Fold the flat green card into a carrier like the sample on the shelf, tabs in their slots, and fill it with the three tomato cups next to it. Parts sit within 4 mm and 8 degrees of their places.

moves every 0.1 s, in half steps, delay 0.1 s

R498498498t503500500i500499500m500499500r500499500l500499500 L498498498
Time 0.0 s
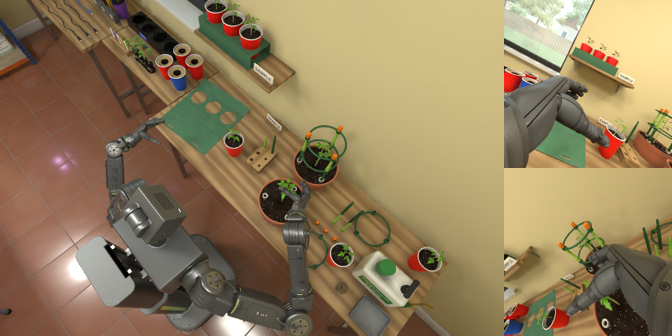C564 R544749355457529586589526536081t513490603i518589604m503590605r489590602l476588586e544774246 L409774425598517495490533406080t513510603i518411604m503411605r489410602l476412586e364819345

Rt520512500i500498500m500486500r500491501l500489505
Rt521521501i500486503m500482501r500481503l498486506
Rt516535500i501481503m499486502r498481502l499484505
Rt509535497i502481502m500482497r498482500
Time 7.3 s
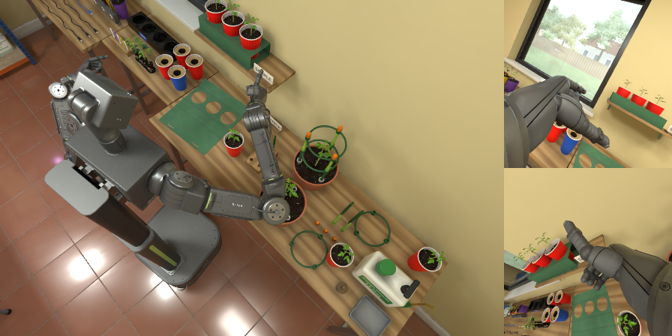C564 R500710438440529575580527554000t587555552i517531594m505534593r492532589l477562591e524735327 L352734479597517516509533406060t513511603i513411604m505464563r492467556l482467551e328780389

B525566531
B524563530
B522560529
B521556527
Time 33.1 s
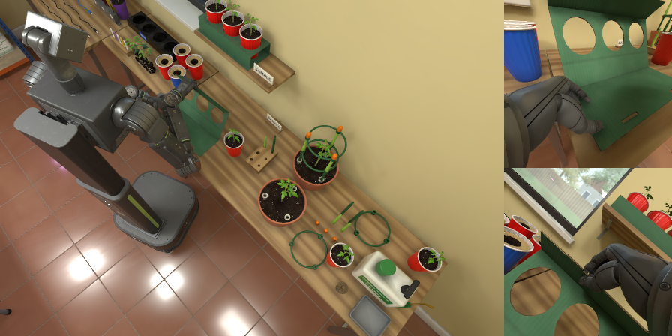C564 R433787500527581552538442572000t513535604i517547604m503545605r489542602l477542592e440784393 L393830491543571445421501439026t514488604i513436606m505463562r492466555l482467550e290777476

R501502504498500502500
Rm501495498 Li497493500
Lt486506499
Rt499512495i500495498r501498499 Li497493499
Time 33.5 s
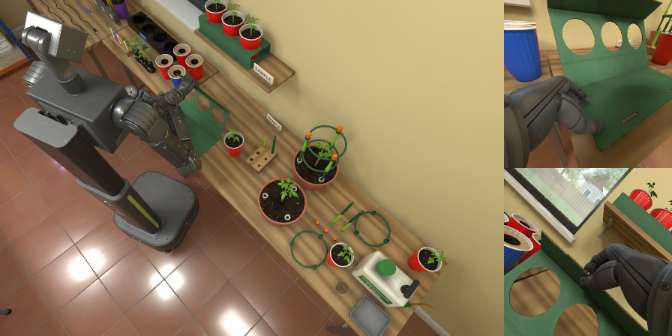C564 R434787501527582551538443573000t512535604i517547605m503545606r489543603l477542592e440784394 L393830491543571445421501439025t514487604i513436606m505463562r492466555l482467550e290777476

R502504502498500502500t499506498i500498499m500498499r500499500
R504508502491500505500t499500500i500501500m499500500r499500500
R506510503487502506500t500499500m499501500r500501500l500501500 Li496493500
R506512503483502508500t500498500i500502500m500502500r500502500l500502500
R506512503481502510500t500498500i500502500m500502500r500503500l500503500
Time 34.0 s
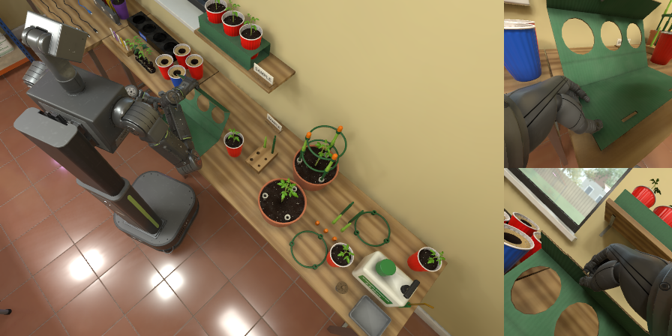C564 R434788501525584548540446574001t512534605i517549605m503546606r488543603l477543592e440784395 L393830491542571444420500440025t514487605i513434605m505463562r492466555l482467550e290777476

R508512503481500510500t500497500i500503500m500502500r500503500l500504500
R508512503481500510500t500491500i500509500m500510499r501510499l499512500
R508512501483500510500t500486500i500516500m501514498r501513499l499514500
R508512501483502510500t500482500i500522499m501520498r501516499l500516501 L497516496
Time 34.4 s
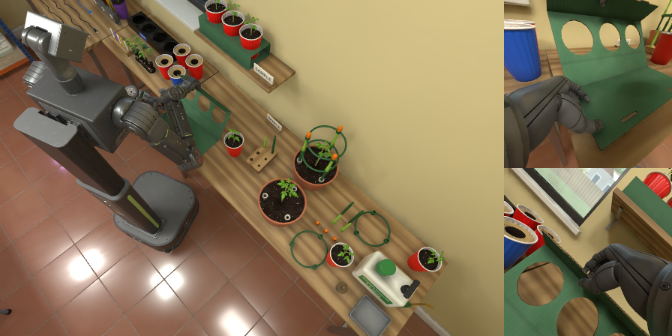C564 R435789501521590539542455579011t512530604i518554605m503552606r489548603l477548592e441784398 L393830491543571445420501440025t514487605i513435605m505463562r492466555l482467550e290777476

R508510503483502510500t500481500i500524498m501518499r500516500l500520500 L497504496
R508510503483502510500t500481500i500517500m500516500r500519500l499519498 L500496502
R506510503483502510500t500482500i500511501m500514501r500520500l500517496 L508492513t487508498
R502506500485500508500t500482499i500508500m499515501r500519500l501511496 L517492522
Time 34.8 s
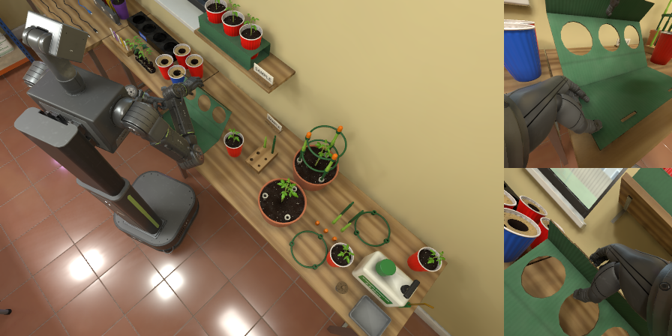C564 R436791501517594530545465582058t512508605i518581604m504574605r489569602l476573592e442784401 L393830491542572444420500440027t512487605i511432605m505463562r492466555l482467550e290777476

Rr500511500l500510495 L527494529t499492499i502509499
Rr500507500l500507496 L527500527t505472496i504525496m500500498r500500498l500500498
R500500498 L522508521t508458488i506538488m500500497l501500498
L515518510t504504501i500496501m500500501r500500501l500500501
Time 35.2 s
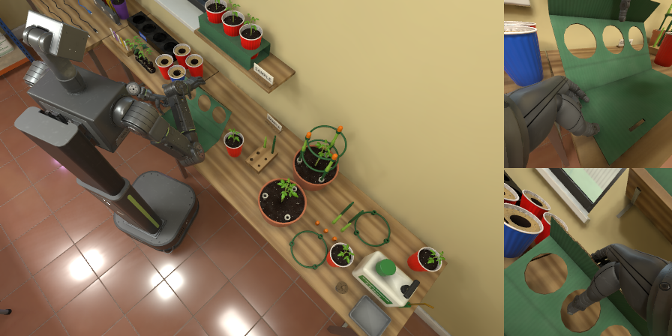C564 R436792501513596524546472584081t512491604i518589604m503589606r489588603l477585587e442783403 L396829495542572445420500440019t508483604i512439604m505463562r492466555l482467550e293777478

L508522501i497482504l500500501
L504520499i497480505l500500501
L499518496t498515502i498491501
Rl499502499 L499518496t496512501i497489501
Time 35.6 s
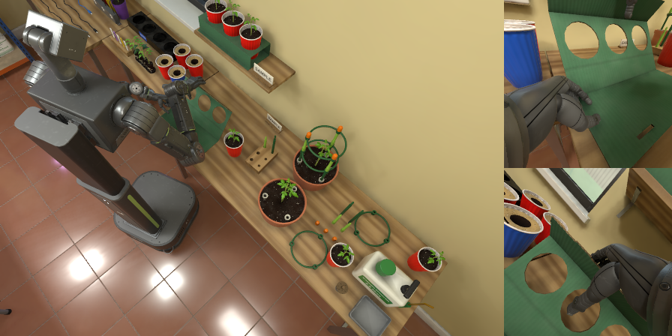C564 R436792501513596524546473584081t512490603i518589604m503589606r489590603l477586587e442783403 L398831496542572445420501440013t516479604i515443604m505463563r492466556l482467550e296778478

L499518496500502502500t495512501i497488501
Lt494512500i497486501
Lt492512500i496484501
Lt491511500i496482501
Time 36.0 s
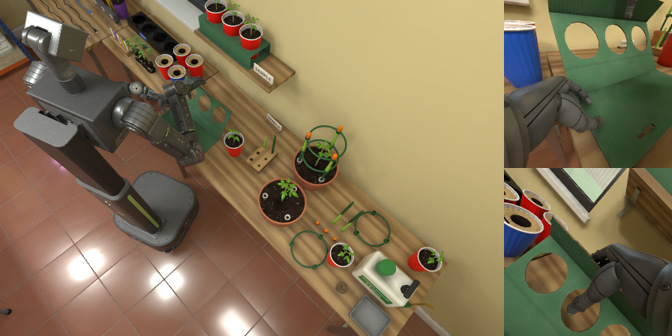C564 R436792501513596524546473584081t512490603i518589604m503589606r489590603l476588586e442783403 L398831496543571445420501440018t517484604i515443604m505463563r492466556l482467550e296778478

Lt490510500i495481501
Lt489510499i494479500
Li494478500
R504502502 Lt488509499i493477500
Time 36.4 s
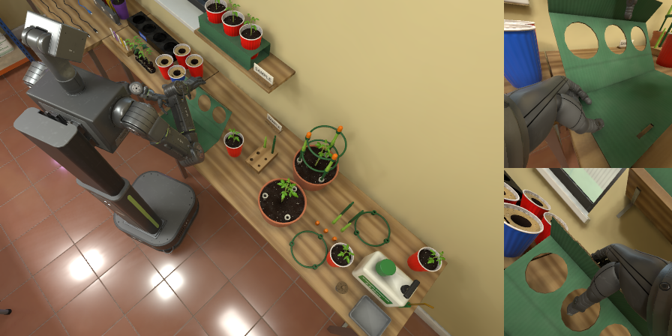C564 R436792501513596524546473584081t512490603i518589604m503589606r489590603l476588586e442783403 L398831496543571444420501440022t516487604i514442604m505463563r492466556l482467550e296778478

Lt488509499i493476499
Lt488507500i493477499
Lt488506499i493478498
R502502502 Lt487504499
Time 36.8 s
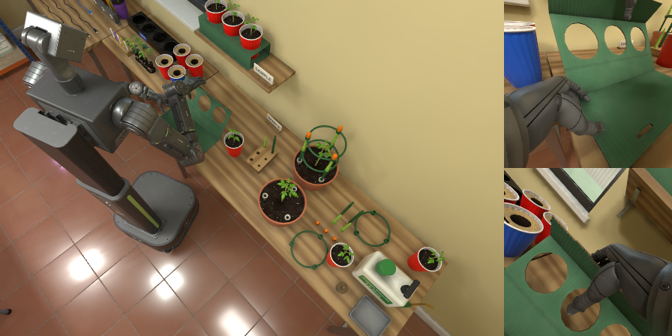C564 R436792501513596524546472584081t512490603i518589604m503589606r489590603l476588586e442783403 L398830496543571444420501440030t515491604i513433605m505463563r492466556l482467550e296778478

Lt487503499
Lt487502499
R502506502 Li494485498
R507522507498500502500 Lt486501499i493487498
R511540509496498503500 Lt486500499i494488498
R511556509494498503500 Li494490499
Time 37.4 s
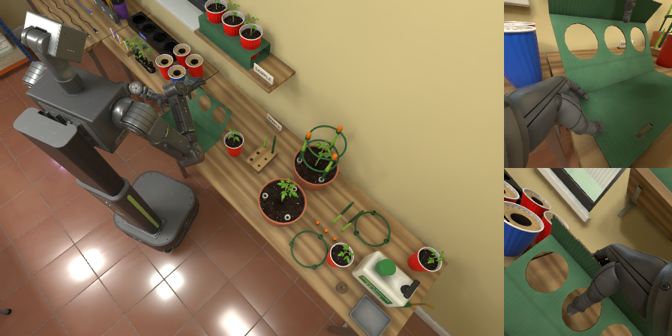C564 R437794501513596524546473584081t512490603i518589604m503589606r489590603l476588586e442783403 L398830496543571445420501440032t514490605i512429605m505463563r492466556l482467550e296778478

R506558503494498503500 Lt485499499i494492499
R488538484e497502477 Lt485498498i495494499
R468510464502498500500 L500522496i495495499
R454490448504500497500 Lt485497498i495496499
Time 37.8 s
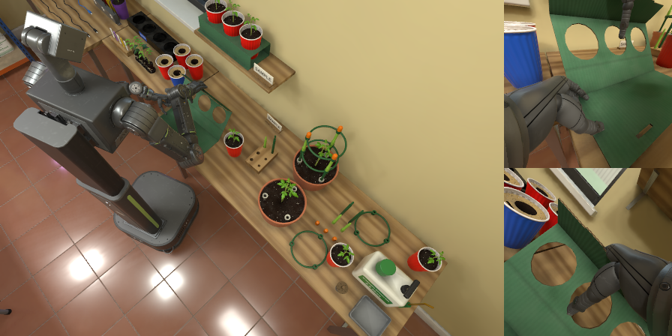C564 R437801501511597521546476585081t512490603i517591603m503589606r489590603l476588586e442784402 L398830496543571445420501440032t514491605i512428606m505463563r492466556l482467550e296778478

R443482439507500495500e463514441 Lt484496498i495497499
R440484434509500495500i501492503e436520432 Lt484495498i495498499
R438488432509498495500i501489505e411522421 Lt484494498i496499499
R438494432506498497500i501486506m501500500e394516412 Lt484493497i496500499
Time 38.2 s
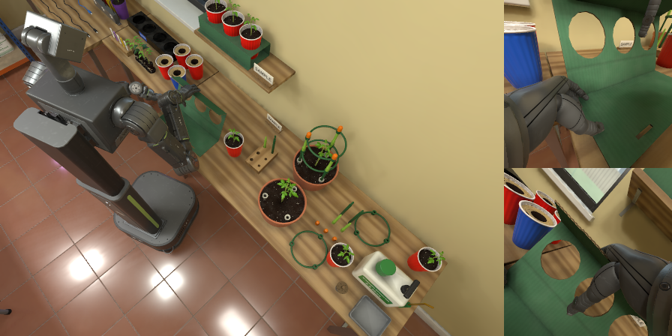C564 R428797492514595527545470584081t512490603i517598600m503590605r489590602l476588586e437785394 L398830496543571445420501440033t514491605i512428605m505463563r492466556l482467550e296778478

R440502432506498497500i502484507e402506413 Lt484492497i497502499
R445510437504498497500i502481507m501499500e425496418 Lt484492497i497503500
R451516442502498496500i502480507e451488425 Lt484491497i497505500
R454522448500498498500i501478508e466482431 Lt484490497i498507500
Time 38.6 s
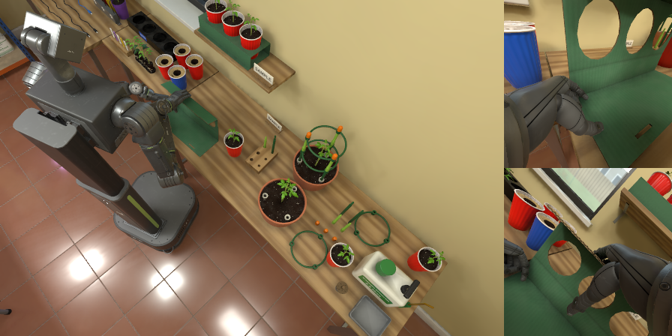C564 R419795481517593533543463582081t512490603i518597601m504590605r489590602l476588586e423787380 L398830496543571444420501440032t513490604i511427605m505463563r492466556l482467550e296778478

R456528452500498498500i500479507e474480436 Li498508500
R458530452i500487503 Lt484490497i499510500
R458536452 Lt484490497i499511499
R458548450496498501500i499495501 Lt484490497i499512499
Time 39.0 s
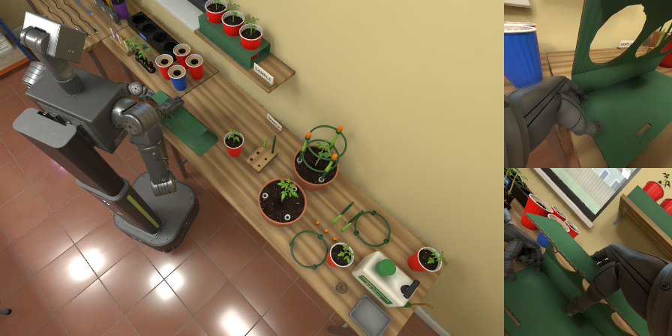C564 R412798473518592535542461582081t513489603i519581607m504589605r489590603l476588586e418784370 L398830496543571445420502440031t514489604i512428606m505463563r492466556l482467550e296778478

R459556453491496505500i499498500 Lt483490497i499512498
R469564456487492506500i499500500 Lt483490497
R478562465485490508500i499500500
R489550478i500498501 Li499499500
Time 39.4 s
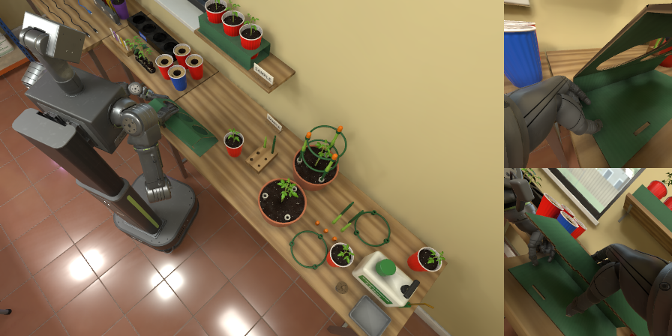C564 R405805465516593533541463584081t513489603i518586605m504589605r489590603l476588586e415780362 L397830495543571445420501440022t514487604i513442604m505463563r492466556l482467550e296778478

R495534489489494505500i500496501 Li499496500
Ri500494502 Li499495501
Rm499499500 Li498493501
Rt499503500 Lt483491498i498491501
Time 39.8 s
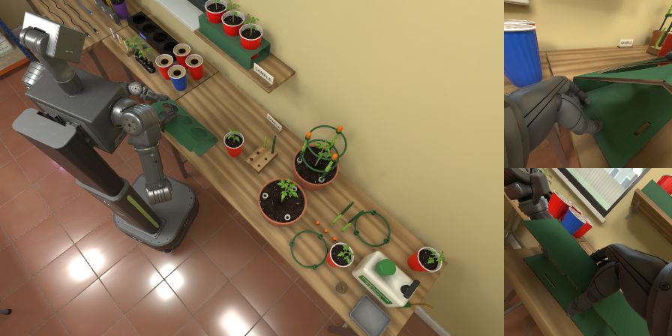C564 R403810463513594530539467586081t513488603i517591604m504591605r489590603l476588586e416779359 L397830496542571444420500440022t514487604i513442604m505463563r492466556l482467550e296778478

Rt499503501i501492503 Li498490501
Li498488501
Li498487500
Li497485500
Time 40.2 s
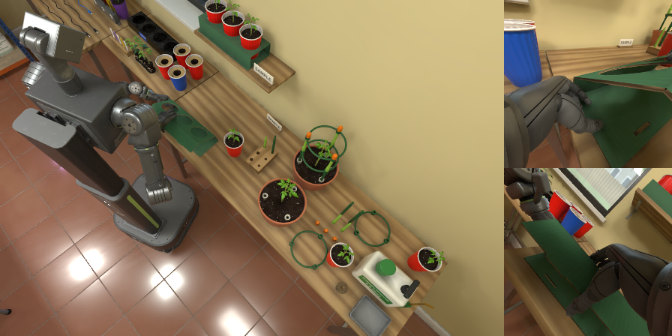C564 R403810463513594530538467586081t513488603i517590604m503590605r489590603l476588586e416779359 L397830496542571444420500440021t514486605i513442605m505463563r492466556l482467550e296778479

Rt500504501m500498501 Li497484500
Rt500505501i501492503 Lt482493497i497484500
Ri501491503 Lt483493497i497483500
Li497482500
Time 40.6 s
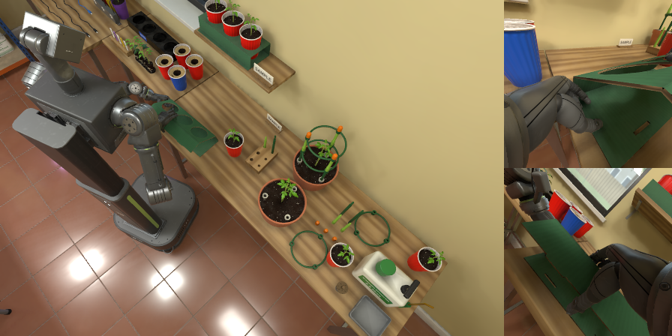C564 R403810463513594530538467586081t513491603i517590604m503590605r489590603l476588586e416779359 L397830495541571444420499440022t514486605i513440604m505463563r492466556l482467550e296777479

Rt499503501 Lt483494497i497481500
Li497479500
Rt499504501m501498500 Li497478500
Li497480499
Ri502491503 Lt483499498
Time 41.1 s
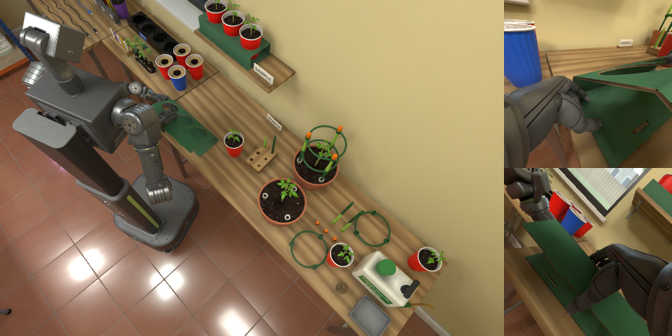C564 R404810463513594530539467586081t514491603i517590604m503590605r489590603l476588586e416779359 L398830496542571444420500440023t514482604i513430606m505463563r492466556l482467550e296778479

Lt483504498i496495498
R502504502t497502500 Lt483508499i496499499
Lt483510499i496502499
Lt483512500i496505500
Rt497502500m500498500 Lt482514500i496507500
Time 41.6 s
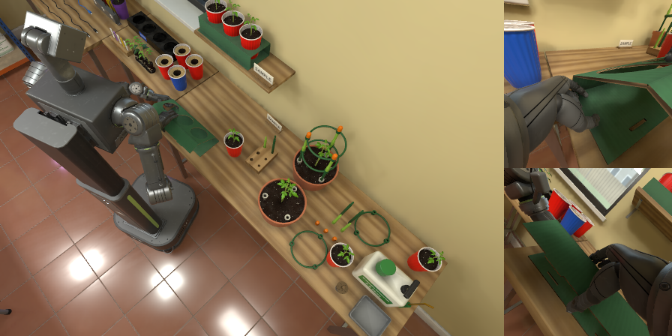C564 R404810463513595530539468586081t514492603i518590604m504590605r489590603l476588586e416779359 L398831496543571444420501440022t514477603i513422605m505463563r492466556l482467550e296778478

Ri501490503 Lt483516500i497509500
Lt483517499i497510499
Lt482518499i497511499
Lt483519498i498510498
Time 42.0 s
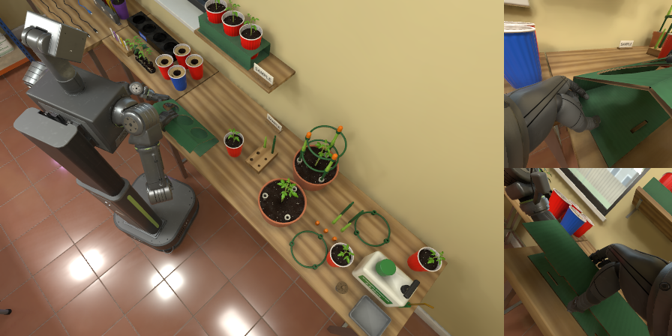C564 R404810463513595530539468586081t513493603i518589604m504589605r489590603l476588586e416779359 L398830496543571445420502440021t514480604i513428606m505463563r492466556l482467550e297778478

Rm499498501 Lt483520498i498509498
Lt483521498i498507499
Rt497502500 Lt483522498
Lt483523498
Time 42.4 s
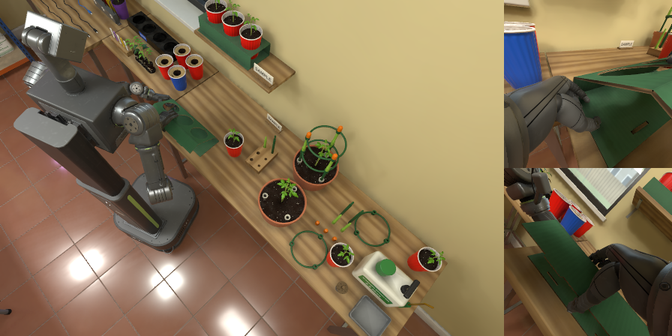C564 R404810463513595530539468586081t513492603i518589604m503589606r489590603l476588586e416779359 L399830496543572445420502440019t514482604i512436605m505463563r492466556l482467550e297778478

Rm500499500 Lt483522497
Li499501500
Li499499500
hold
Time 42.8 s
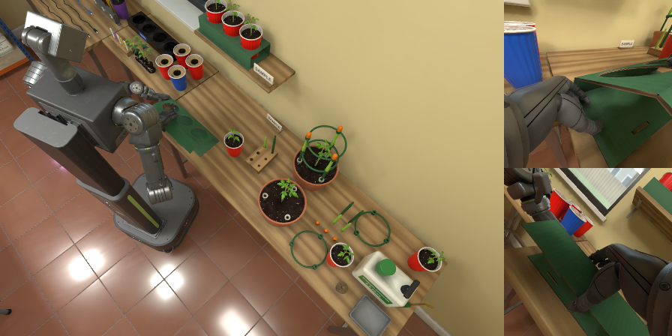C564 R404810463513595530539468586081t513493603i518589604m503589605r489590603l476588586e416779359 L399830497543571445420501440025t514488604i512438605m505463563r492466556l482467550e297778479

Lt482515496i498498500
Lt482514496i498497500
Lt482512496
Lt482510496i498496501
Lt483508496i499496501
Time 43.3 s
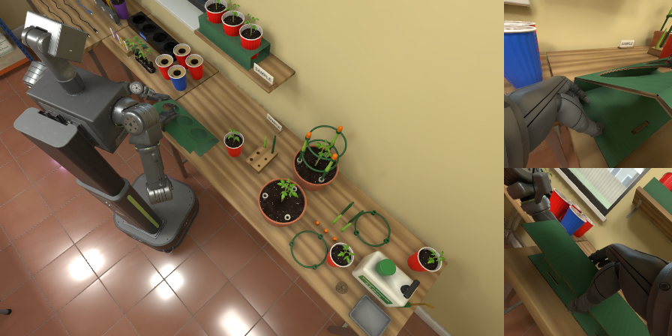C564 R404810463513595529539468586081t513492603i518589604m503589605r489590603l476588586e416779359 L398830497543571445420501440026t514489604i512437604m505463563r492466556l482467550e297778478

Rm501500500 Lt482506496i499495501
Lt483503496
Lt484502497i498495501
Lt485500497i499494500
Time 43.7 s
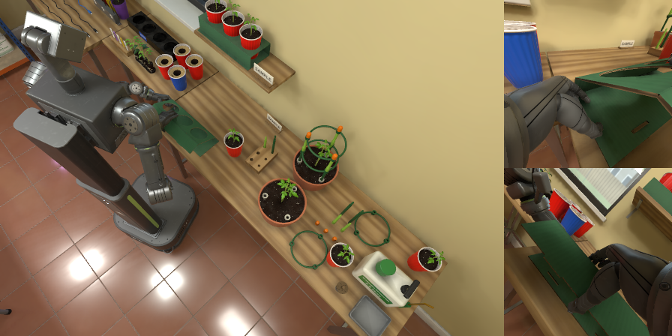C564 R404810463513595529539468586081t513492603i518589604m504589605r489590603l476588586e416779359 L398830496543571445421501439029t513491603i513436605m505463563r492466556l482467550e296778478

Rm500501500 Lt485500498
Ri502492502 Lt485500498
Lt488500499
Lt488499499i498495501
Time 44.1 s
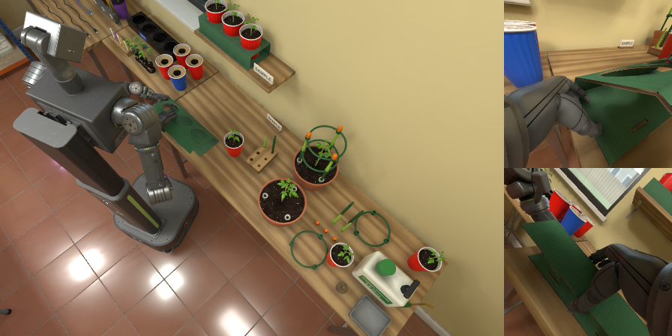C564 R404810463513595529539468586081t513492603i518588604m504590605r489590603l476588586e416779359 L398830496543572445420501440028t512490602i513435605m505463563r492466556l482467550e296778478

Rt498502500 Lt491499500
Lt490497500
Ri501493502 Lt492497500
R504504502 Lt492496500i497495500
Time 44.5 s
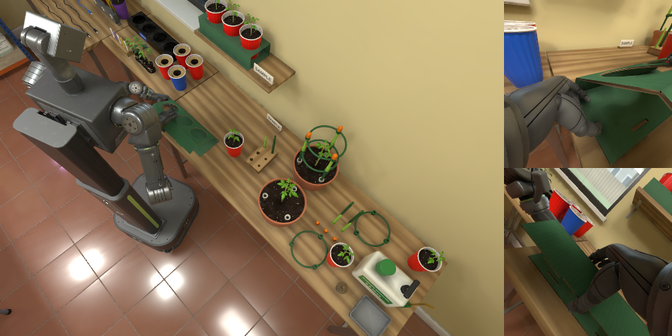C564 R404810463513595529539468586081t513493603i518588604m504590605r489590603l476588586e416779359 L397830496542572445420501440027t513489603i513435606m505463563r492466556l482467550e296778479

Rt499499501i500499500 Lt494496500
Rt498486496i501500500
Rt497483493i500499500 Lt494495501i496495500
Rt496485492
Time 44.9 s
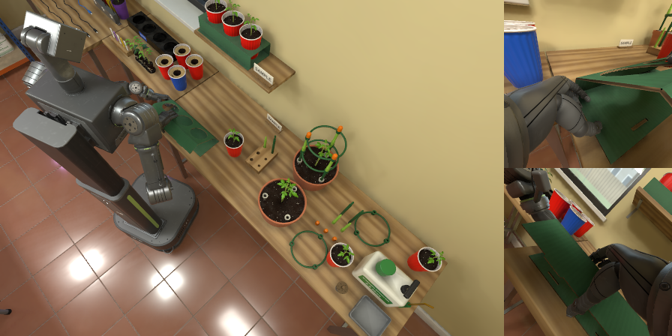C564 R404810463513595529539468586081t512485601i518590604m504590605r489590603l476588586e416779359 L397830496542572444420501440027t513488603i514435606m505463563r492466556l482467550e296777479

Rt499493496i500498501 Lt494495501
Rt500499499 Li496494499
Rt501503502
Lt492500500
Lt492502500
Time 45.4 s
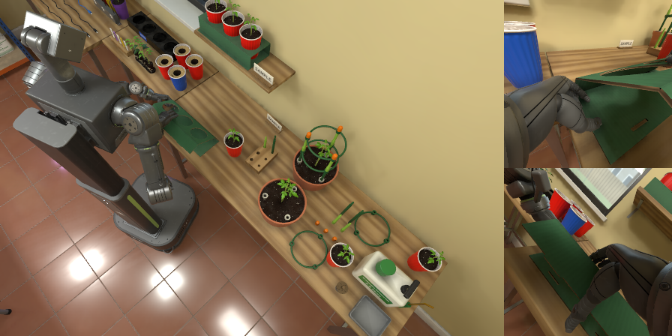C564 R404810463513595529538468587081t510476597i517591604m504590605r489590603l476588586e416779359 L397830496542572444420501440021t514482604i513434605m505463563r492466556l482467550e296778478

Li496495500
Lt491503500
Lt491504500i495495500
Lt491505500
Lt491505500
Lt491506500
hold
R502506502498500502500 Lt490507500
R500510500496500503500 Lt490508500
R498514498493500505500 Li496494499
R498516498491500507500 Lt490509500
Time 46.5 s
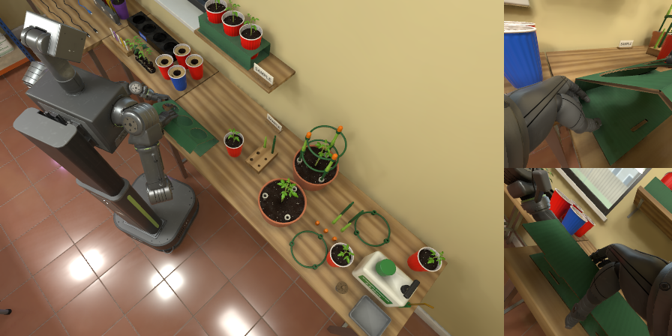C564 R404811463512595529539469587081t510478598i517591604m504591605r489590603l476588586e416779359 L398830496543571444420501440022t513483604i512435606m505463563r492466556l482467550e296778478

R498518498491500507500 Li496493499
R498518498491500507500 Lt489510499
R500518498491500507500 Lt489511499
R500518500491500507500 Lt489512500
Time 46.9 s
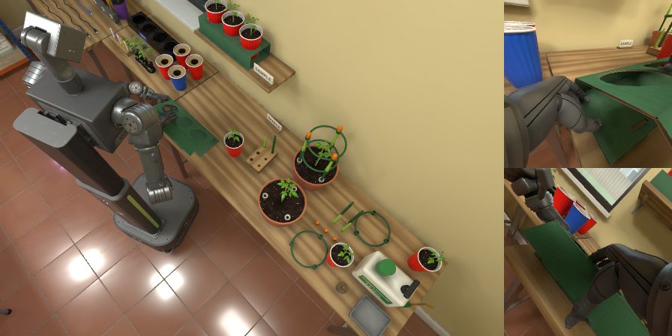C564 R403812462510596525539473588081t510478598i517591604m504591605r489590603l476588586e416779359 L398830496542572444420501440022t514483604i512435605m505463563r492466556l482467550e296778479

R502516500i501498501m500498501 Lt489512500
Lt489513500
Li497493500
Lt488514499
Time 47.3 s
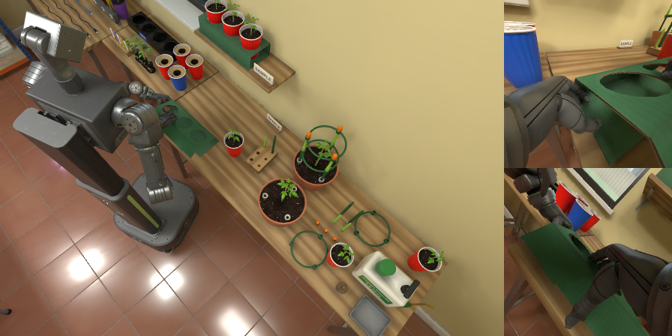C564 R402814461507597523540476588081t510478598i518590604m504591605r489590603l476588586e416779360 L398830496542572445420501440022t514483604i512435605m505463563r492466556l482467550e296778478

R502506502498500502500i500499500m500497500
Lt488515499
Rt501499500
Rt502507504 Lt487516499
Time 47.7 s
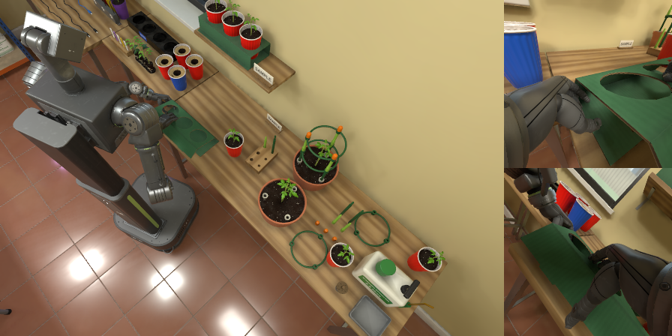C564 R402814461507597523540476588081t510478598i518589604m504590605r489590603l476588586e416779360 L398830496543572445420501440022t514484604i512435605m505463563r492466556l482467550e296778478

Rt503517506i500501499
Rt504524505
Rt504528503 Lt487517499
Rt503522501m500498501 Li497491499
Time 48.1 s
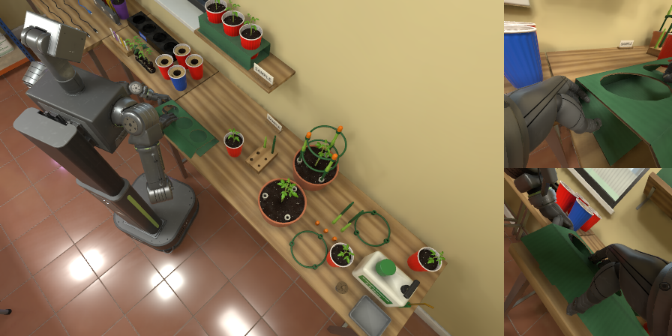C564 R402815461507597523540477589081t513494604i518589604m504590605r489590603l476588586e416779360 L398830496543572445420501440022t514484604i512435605m505463563r492466556l482467550e296778478

Lt486518498
hold
Ri500502499 Lt486519498
hold
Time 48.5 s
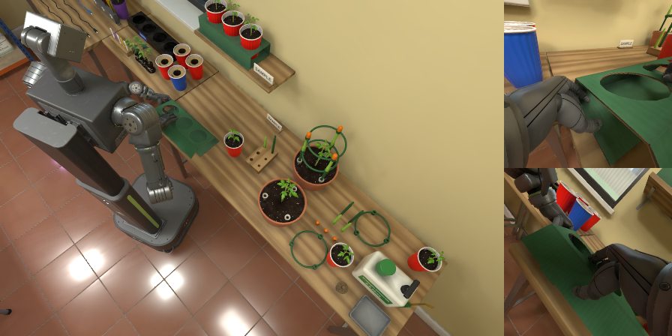C564 R402815461507597523540477589062t516515605i518589604m504590605r489590603l476588586e416779360 L398830496543572445420501440022t514484604i512435605m505463563r492466556l482467550e296778478

Rm500497500
hold
Rm500497501 Li498490500
hold
Ri501502499 Lt485518498
R504504502
R504508502505500495500i500503499 Lt485516497
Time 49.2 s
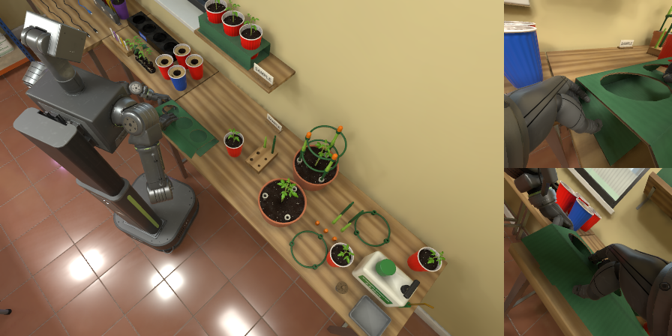C564 R402815461507597523540477589061t517516605i518589604m504590605r489590603l476588586e416779360 L398830496543572445420501440025t514487604i513435605m505463563r492466556l482467550e296778478

R503514504514500486500i500503499m500497501e497496492 Lt485514497
R503520504521500480500 Li497489499
R505522505523500477500t500500499i500498501m499500500 Lt485511497
R507522507525500475500m500501500 Lt485510497
